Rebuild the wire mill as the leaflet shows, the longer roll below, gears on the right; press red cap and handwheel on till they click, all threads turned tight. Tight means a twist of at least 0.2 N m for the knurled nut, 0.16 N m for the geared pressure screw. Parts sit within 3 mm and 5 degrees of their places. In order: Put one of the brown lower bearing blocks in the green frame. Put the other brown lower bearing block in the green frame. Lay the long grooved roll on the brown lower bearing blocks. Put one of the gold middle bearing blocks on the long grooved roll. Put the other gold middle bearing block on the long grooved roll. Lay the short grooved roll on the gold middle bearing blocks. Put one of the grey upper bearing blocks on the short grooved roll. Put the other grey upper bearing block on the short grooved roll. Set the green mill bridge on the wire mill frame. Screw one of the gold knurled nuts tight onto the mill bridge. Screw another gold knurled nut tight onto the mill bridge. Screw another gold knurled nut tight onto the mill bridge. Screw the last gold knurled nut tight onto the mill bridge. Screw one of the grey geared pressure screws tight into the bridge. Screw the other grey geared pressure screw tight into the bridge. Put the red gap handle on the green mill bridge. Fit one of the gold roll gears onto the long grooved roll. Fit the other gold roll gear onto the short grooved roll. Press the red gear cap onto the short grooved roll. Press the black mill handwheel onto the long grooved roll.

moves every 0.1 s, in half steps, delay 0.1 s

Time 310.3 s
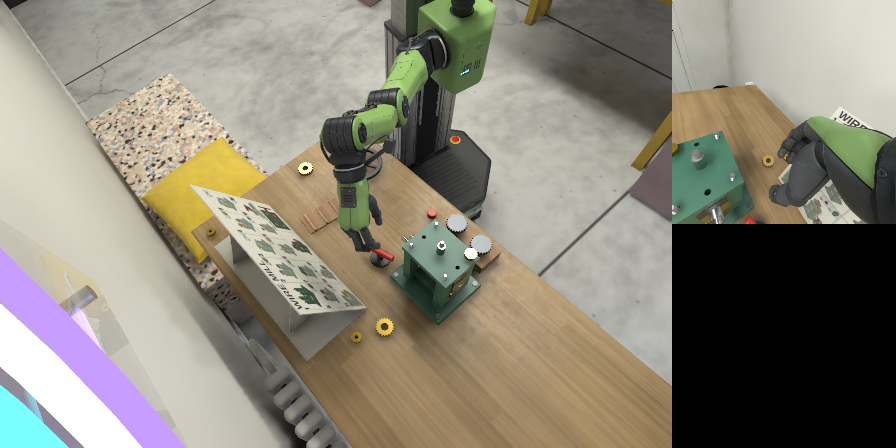C559 R489704361531595497472506404040t515519624i524574625m506574625r490540566e501698442

B500500425
B500500424
R501498502 B500500425
B500500429
B500500435
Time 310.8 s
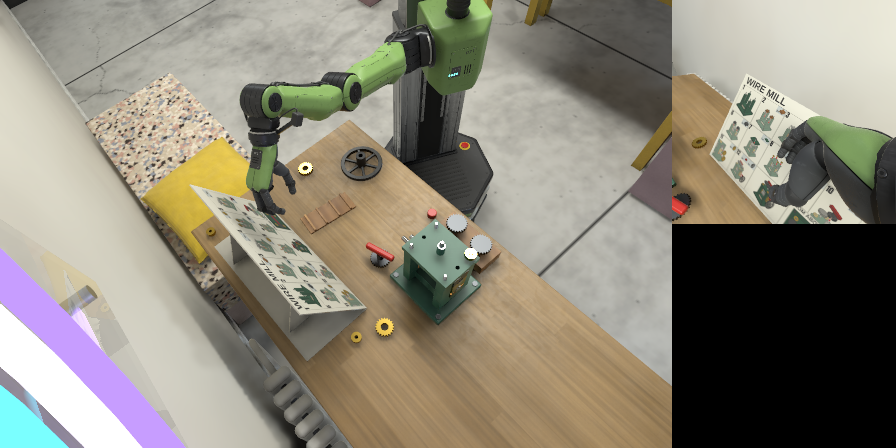C559 R439704387529595488446506416040t515519624i524574625m506574625r490540566e473699461

B500500444
B500500455
R503500498 B500500467
R504500495 B500500480
hold
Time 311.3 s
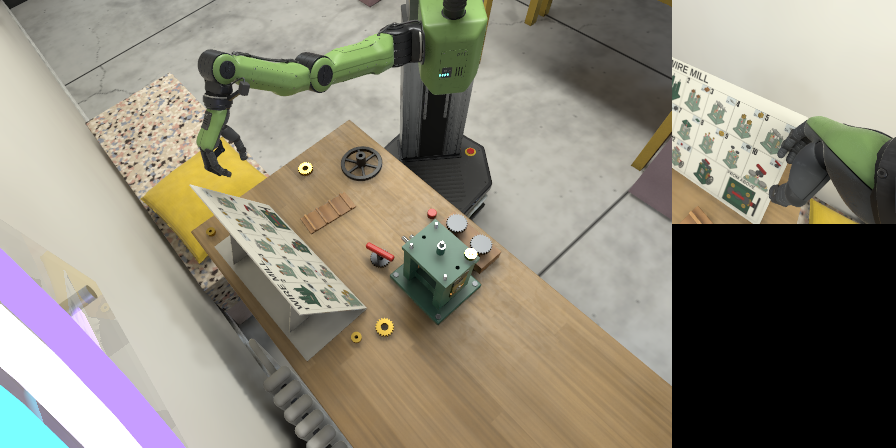C559 R408704414526595482430506429040t515519624i524574625m506574625r490540566e456699480

R505500497
R503500498
hold
hold
R487514505503502501500
